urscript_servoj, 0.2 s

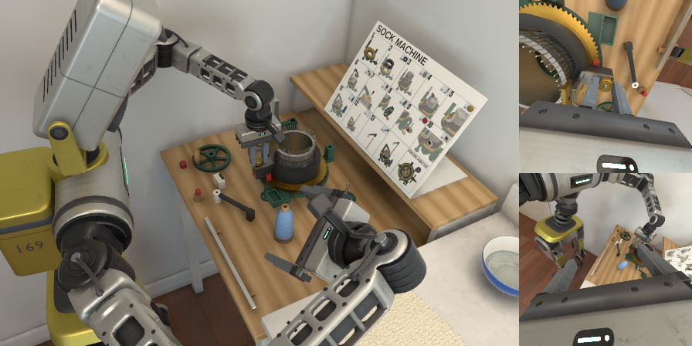R joints 108 69 -87 90 -21 99 -107, 356 -239 469, -34 81 -48, 66 57 49, 110. L joints 89 53 -100 103 87 -80 -33, 441 247 162, -1 0 -100, -99 -13 1, 23. Torso joints 478. Base. Camera 170 -702 1061, 20 69 -69, 96 -28 0
servoj([1.8779, 1.2030, -1.5136, 1.5752, -0.3603, 1.7343, -1.8597]) # right
rq_move(0) # right
servoj([1.5524, 0.9320, -1.7464, 1.7899, 1.5227, -1.3902, -0.5810]) # left
rq_move(201) # left
set_torso([0.478])
set_base([0.000, 0.000, 0.0000])

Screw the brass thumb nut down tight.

servoj([1.5504, 0.9321, -1.7437, 1.7901, 1.5214, -1.3919, -0.6853]) # left
rq_move(255) # left
set_base([0.000, 0.000, -0.0003])
